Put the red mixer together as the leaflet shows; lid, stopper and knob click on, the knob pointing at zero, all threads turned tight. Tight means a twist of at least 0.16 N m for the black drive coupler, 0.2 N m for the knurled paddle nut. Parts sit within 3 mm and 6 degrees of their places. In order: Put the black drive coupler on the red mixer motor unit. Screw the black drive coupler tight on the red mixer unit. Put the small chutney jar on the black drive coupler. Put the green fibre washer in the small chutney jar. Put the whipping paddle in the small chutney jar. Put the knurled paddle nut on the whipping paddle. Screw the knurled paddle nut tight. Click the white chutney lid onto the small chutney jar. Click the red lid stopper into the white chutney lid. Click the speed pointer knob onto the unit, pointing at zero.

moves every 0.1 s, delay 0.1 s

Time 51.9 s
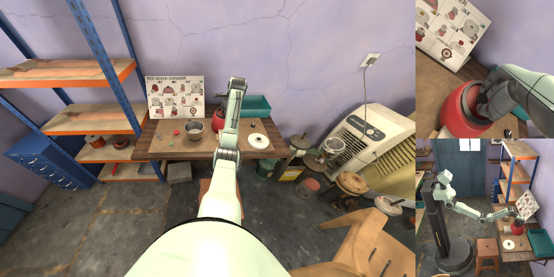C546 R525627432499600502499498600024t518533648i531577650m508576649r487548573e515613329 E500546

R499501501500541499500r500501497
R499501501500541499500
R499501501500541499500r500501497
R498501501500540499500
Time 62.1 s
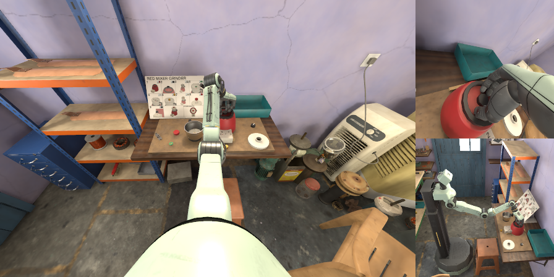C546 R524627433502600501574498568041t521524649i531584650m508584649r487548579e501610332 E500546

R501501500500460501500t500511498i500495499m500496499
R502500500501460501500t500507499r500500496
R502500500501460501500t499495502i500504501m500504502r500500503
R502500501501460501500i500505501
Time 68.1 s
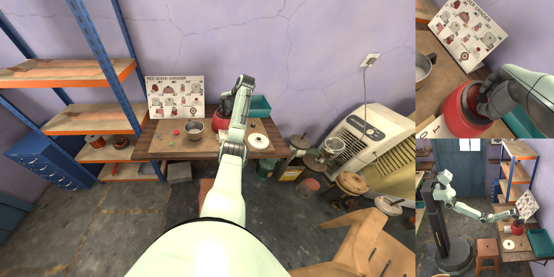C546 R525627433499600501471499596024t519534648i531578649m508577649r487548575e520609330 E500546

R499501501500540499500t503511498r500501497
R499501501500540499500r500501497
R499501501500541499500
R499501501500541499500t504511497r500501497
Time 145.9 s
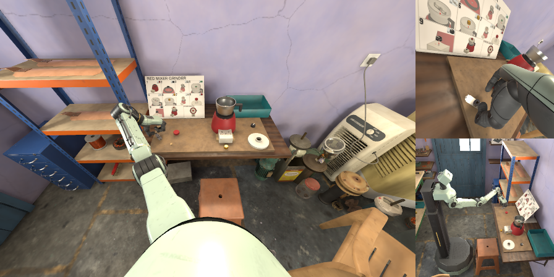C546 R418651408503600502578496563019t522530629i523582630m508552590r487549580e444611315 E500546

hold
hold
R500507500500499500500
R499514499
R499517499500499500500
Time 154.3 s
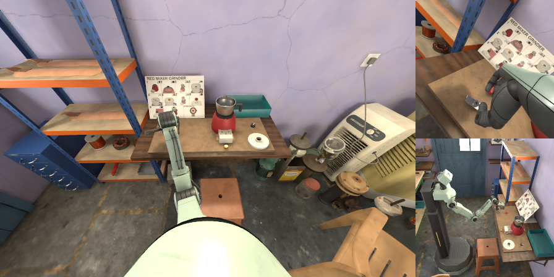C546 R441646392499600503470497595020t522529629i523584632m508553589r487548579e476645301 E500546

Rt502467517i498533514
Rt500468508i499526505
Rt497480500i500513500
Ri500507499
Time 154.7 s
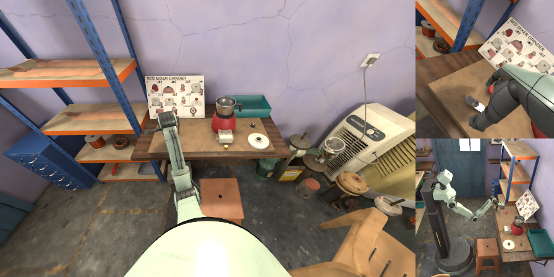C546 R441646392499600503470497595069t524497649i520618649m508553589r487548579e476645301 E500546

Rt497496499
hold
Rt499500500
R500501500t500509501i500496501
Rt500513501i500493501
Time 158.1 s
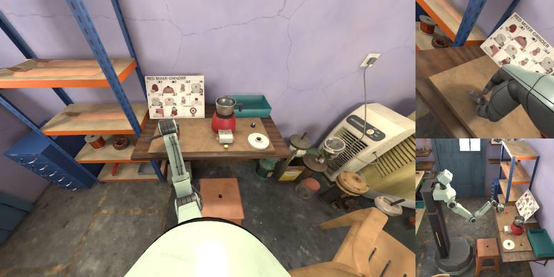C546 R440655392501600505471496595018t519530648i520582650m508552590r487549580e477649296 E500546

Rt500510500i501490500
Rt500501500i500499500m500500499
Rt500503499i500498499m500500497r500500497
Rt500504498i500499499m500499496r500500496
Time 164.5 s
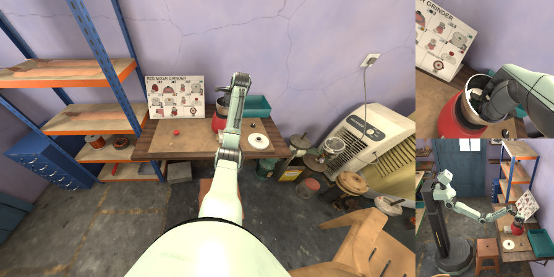C546 R526617433492599510508491599009t519536648i521576649m509552580r486550572e517613328 E500546

R500468500
R500469500t500499500i500501500m500500503r500499503
R500475500t500498501i500502501m499500506r500499505
R500483500r500499506
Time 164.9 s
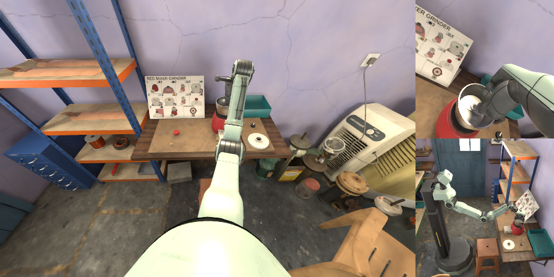C546 R526604433492599510508490599010t519536648i521577649m509552582r486549573e517606332 E500546

R500490500m499500506
R500495500m500500503r500500503
R500497500m500500503
hold
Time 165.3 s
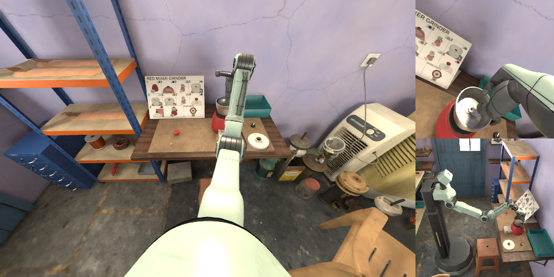C546 R526600433492599510508491599012t519534649i521579650m508552588r486549579e518602333 E500546

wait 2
Rt501499500i499501500
Rt500494501i500508502m500501507
Rt500479503i501521503m499504526
Rt500466501i505533501m498530551
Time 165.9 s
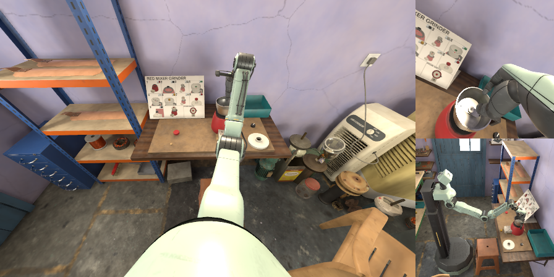C546 R526600433492599510508491599019t519531650i521584652m508552593r486549579e518602333 E500546

Rt501464498i509535497m497565551
Rt501473496i507525496m501560531
Ri505513497m503537508
Rm503518500
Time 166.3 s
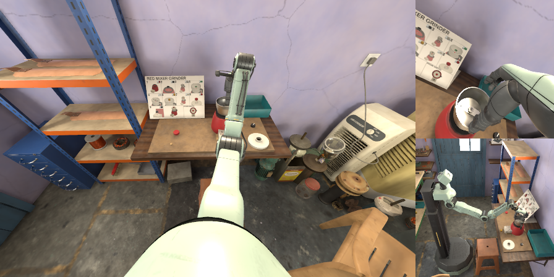C546 R526600433492599510508491599109t520491649i529624650m506613650r486549579e518602333 E500546

hold
Ri501500500m500499500
R499501493502504500500t500503501i501497501m500491500
R499502484504510501500t500507501i500493501m500488500
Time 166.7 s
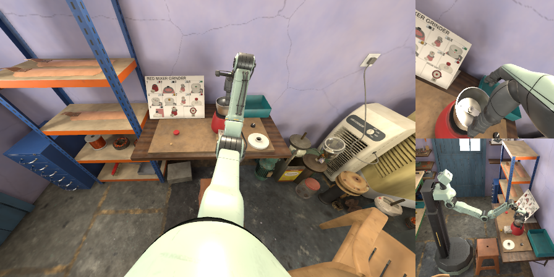C546 R526600433492599511509490599115t520488648i530624650m508621650r486549579e518602333 E500546

R499504476506515502500t500510501i500491500m500489500
R500505471507518503500t499511500i500491499m500490500
R500507467508520503500t499510500m500490500
R499507464508522503500t500510500i500495499m500489500
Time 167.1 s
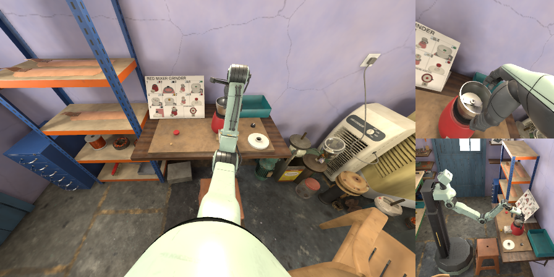C546 R526601422493597523533480592090t519500649i530612650m508607650r486549579e514616327 E500546

R498507462509523503500t500510500i500493500m500489500
R498507461509525503500t500510500i500491500m500489500
R498508461509525504500t500510500i500490500m500489500
R498509461509525504500t500510500i500490500m500489500
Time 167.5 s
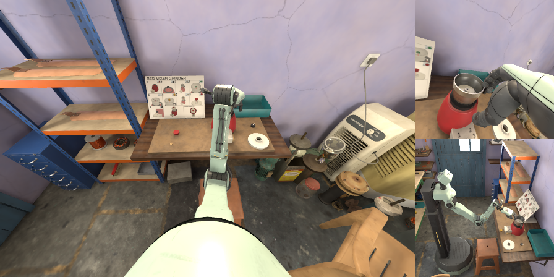C546 R525604406499592540565470570067t519512649i530603650m508593650r486549579e506633316 E500546

R499511464507524503500t500509500i500489500m500495500
R499513469504521503500t500509500i500489500m500496500
R498516475500517502500t500509500i500489500
R499520480497514502500t500501500i500499500m500497500
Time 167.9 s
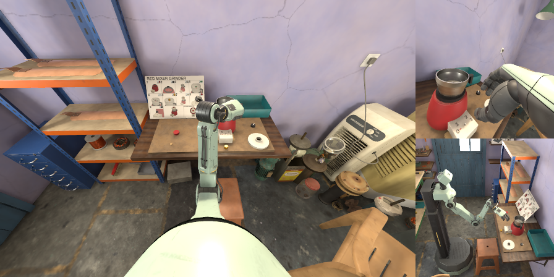C546 R525608391509587548585468541045t519523649i530589650m508585650r486549579e497644306 E500546

R500523486495511502500t500499500i500499500m500499500
R500526491492507502500t500502500i500497500
R500529495489505502500i500498500m500499500
R500530498487503502500t501508499i500497500m500497499r500500498
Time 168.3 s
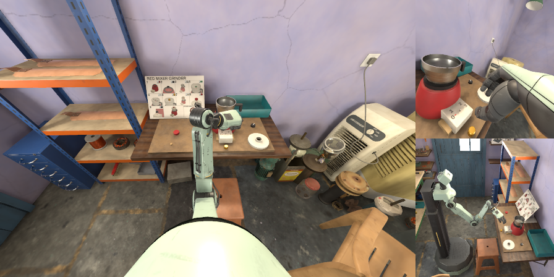C546 R525619385513591539591474531039t519526649i530585650m508583650r486549579e493647301 E500546

R500532501486501503500t500501500i500499500m500500499r500500501
R500533502485500503500t500501500i500498500m500501500
R501532502485500503500r500500501
R501531502486500503500
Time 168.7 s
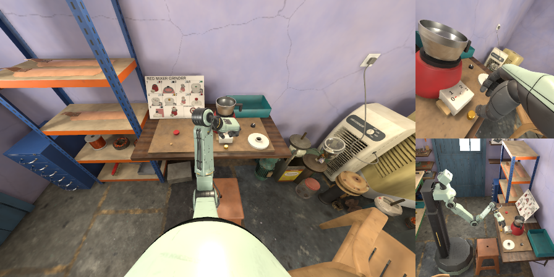C546 R525634384510598518593485534035t520529649i530583650m508582649r486549580e494647302 E500546

R500526502489500502500
R500517502493500501500
R500508501496500501500
R500503500
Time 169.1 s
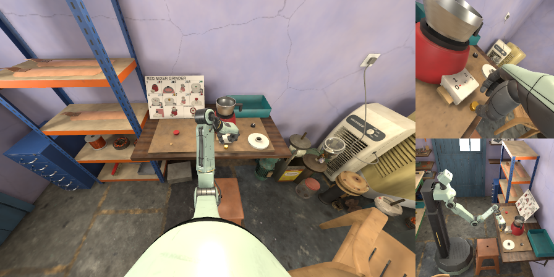C546 R525644384507600503593492535035t520529649i530583650m508583650r486549580e495646303 E500546

R500502500
hold
hold
hold
R499508499
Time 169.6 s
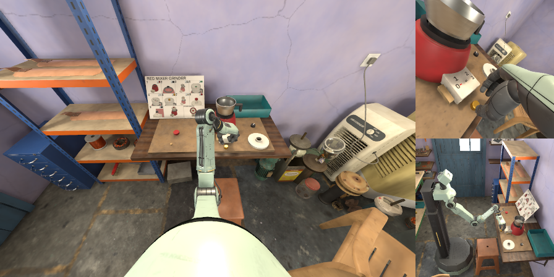C546 R525645384506600502593493535035t520529649i530583650m508583650r486549580e495646303 E500546

R499516499
R499520500
R499519500
R500515500
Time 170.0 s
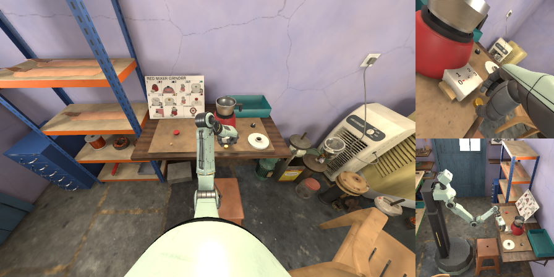C546 R524651384506600502593493535035t520529649i530583650m508583650r486549580e495648300 E500546

R500509500
R500504500
R500502500
hold
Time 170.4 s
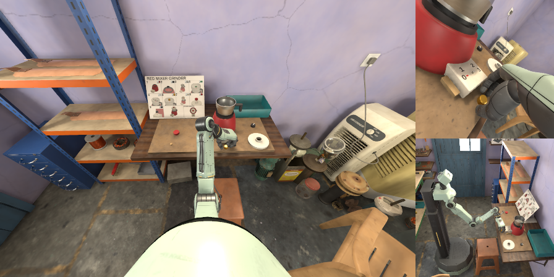C546 R524655384506600502593493535035t520529649i530583650m508583650r486549580e495650298 E500546

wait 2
Rt500504500i500496500m500497500
Rt500508500i500493500m500493500
Rt500511500i500490500m500490500
Rt500506500i500494500m500495500
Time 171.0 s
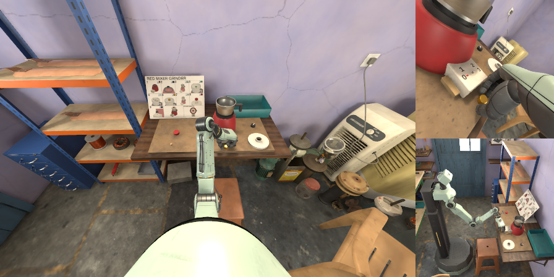C546 R524655384506600503593493535026t520533649i530578650m508578650r486549580e495650298 E500546

Rt500506500i500495500m500495500
Rt500506498i500498499m500498499
Rt501512496i499496498m500495497r500500496
R500501500t501515495i499495498m499494497
R500495500
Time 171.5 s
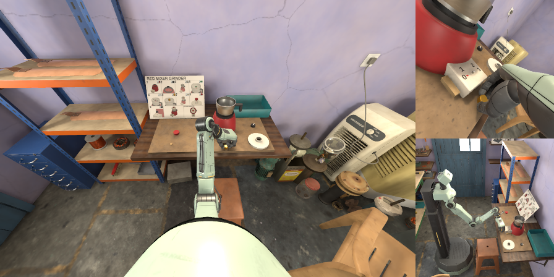C546 R524656384506600502593493535017t520537649i530573650m508574649r486549577e495650298 E500546

R500484500i499494498r500500497
R500474502501498499500t501514496i499493498m500492497r500500497
R500467503502495499500r500500497
R500460506503492498500r500501497
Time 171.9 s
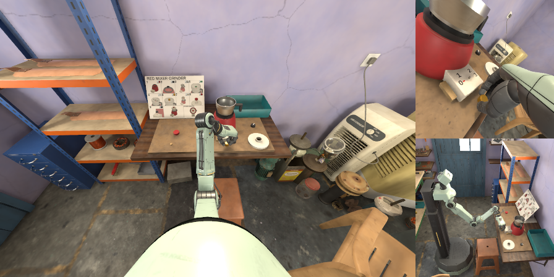C546 R524647385507600504592492537016t520538648i530573650m508574650r486549573e495648300 E500546

R500451510506487497500
R499445513508483497500t500514496r500501497
R500443513508482497500
R501446514507481497500r500501497
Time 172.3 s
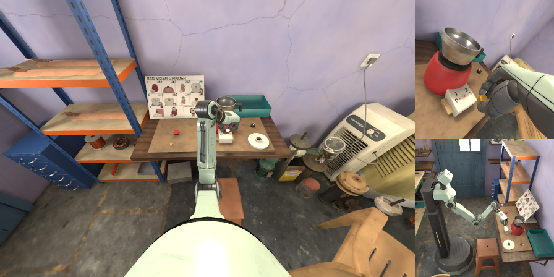C546 R524625390509598515582484555016t520538648i531573650m508574650r486550570e496643307 E500546

R501451517506479497500
R501460519505477497500
R501472520503476497500
R501482521500474498500
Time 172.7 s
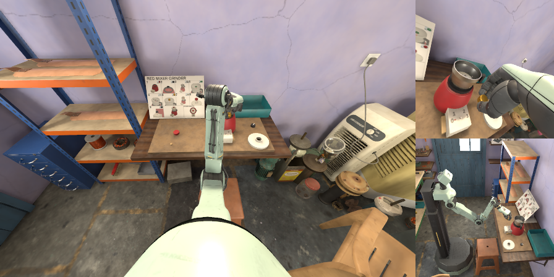C546 R525605398508596525558475577016t520538648i531573650m508574650r486551568e502634316 E500546

R501489523498472498500
R502494526497470498500
R502497528496468498500
R502498528496468499500
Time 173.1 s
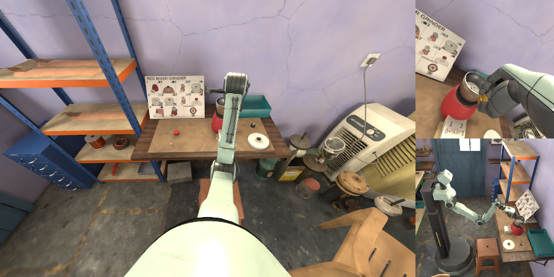C546 R525600409501597522518478596016t520538648i531573650m508574650r486551568e512625321 E500546

R501498527496470499500
R501499524497472499500
R500499521497475499500
R500500519497479499500
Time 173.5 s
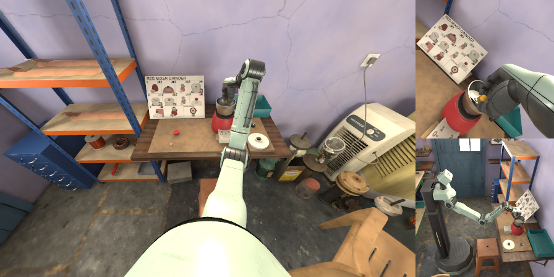C546 R525599420496599515473485595016t520538648i531573650m508574650r486551568e522612328 E500546

R501500518498481499500
R501501515498482499500
R500502513498485499500
R500504512498487499500
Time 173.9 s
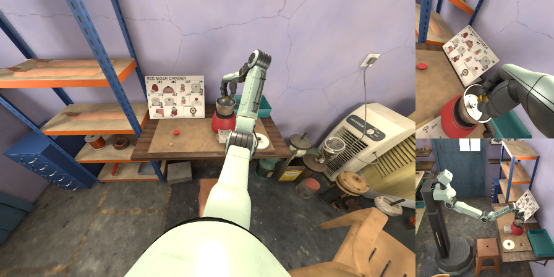C546 R525599427495599509446490583016t520538648i531573650m508574650r486551568e527596333 E500546

R499504512499487499500
R499508510499489499500
R500515507499492499500
R500517504500495500500
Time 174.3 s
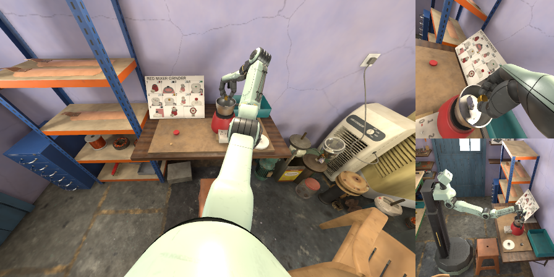C546 R525602432495600505431493572016t520538648i531573650m508574650r486551568e528583336 E500546

R500513502
R500507500
R500503499
R500501500
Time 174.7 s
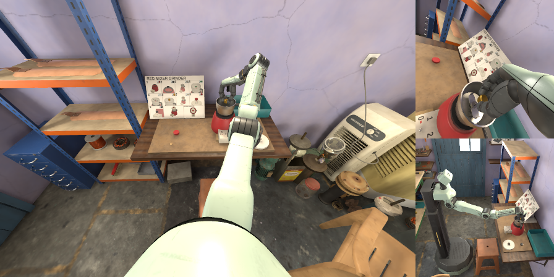C546 R525607433495600505429493570016t520538648i531573650m508574650r486551568e528582336 E500546

hold
hold
R500501499
R500507497
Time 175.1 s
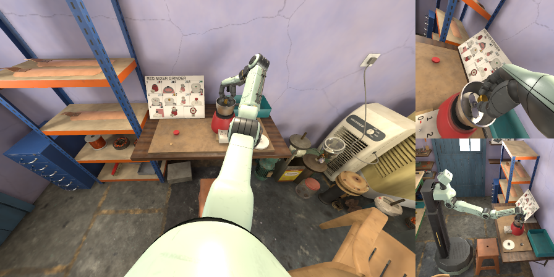C546 R525608433495600505429493570016t520538648i531573650m508574650r486551568e528583336 E500546

R500513496
R500514497
R500511499
hold
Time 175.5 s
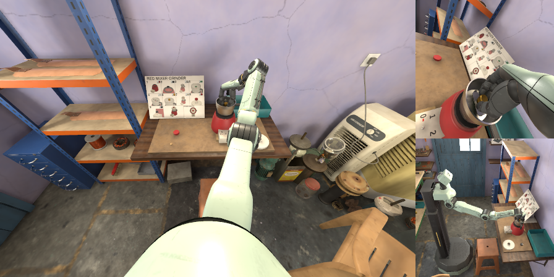C546 R525613432495600505429493570016t520538648i531573650m508574650r486551568e528588335 E500546

R499501500
R500500500
hold
R500500500500501500500
R500500499500507500500
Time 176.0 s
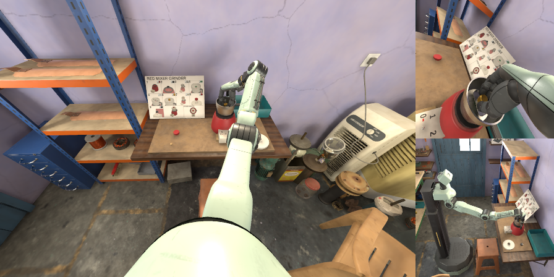C546 R525614432495600505429493570016t520539648i531573650m508575650r486551568e528589335 E500546

R500500499500514500500
R500500499500521500500
R500500499500527500500
R499500499500531500500
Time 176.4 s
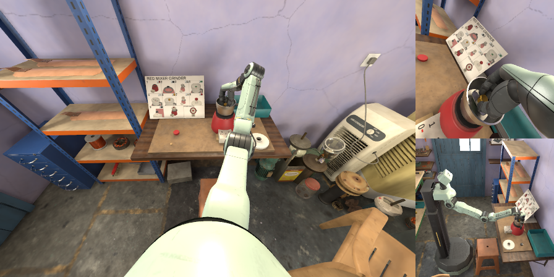C546 R525614432496600506450493586016t519539648i531573650m508575650r486551568e525598333 E500546

R499500500500533500500
R499500500499535500500
R499500500499536499500
R499501500500536499500
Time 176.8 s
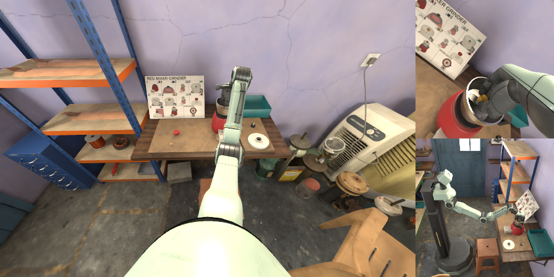C546 R525614432499600507500493600016t519539648i531573650m508575650r486551568e517609330 E500546

R499501500500537499500
R499500500499537499500
R499500500499537499500
R499501501499536499500
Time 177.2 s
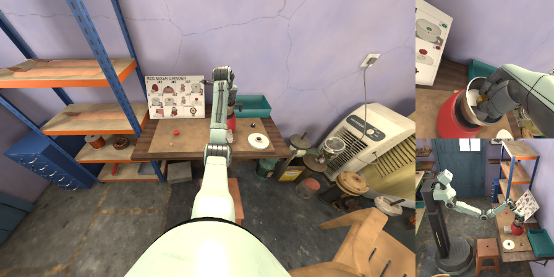C546 R524614432503600506554493584016t519539648i531573650m508575650r486551568e506611331 E500546

R499501501499535499500
R500500500499533499500
R500500500499530499500t500512497r500501500
R500500500500525499500t500506498i499497499m500496498
